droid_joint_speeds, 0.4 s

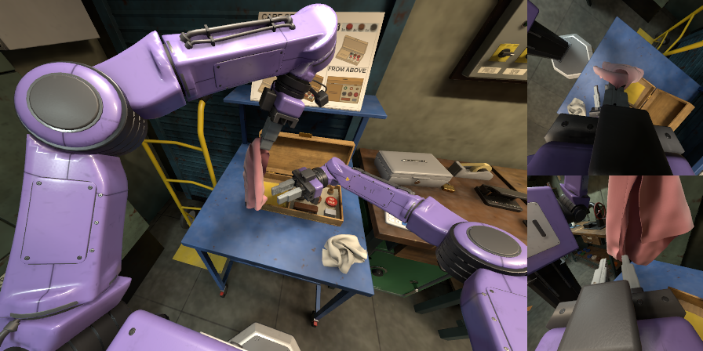R joints 89 18 77 66 34 -100 -71, 461 71 1015, -66 75 -5, 75 66 0, 26. L joints 139 11 61 69 21 -158 -130, 475 116 1176, -16 34 -93, 90 44 0, 2. Torso joints 691. Base. Camera 130 22 1412, 69 20 -69, 27 -96 0

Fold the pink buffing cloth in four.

[-0.07, 0.35, 0.06, 0.44, -0.08, 0.67, -0.34, 0.70, 0.01, -0.01, -0.01, -0.02, 0.02, -0.01, 0.00, 0.97, -0.005, 0.000, 0.000, 0.000]
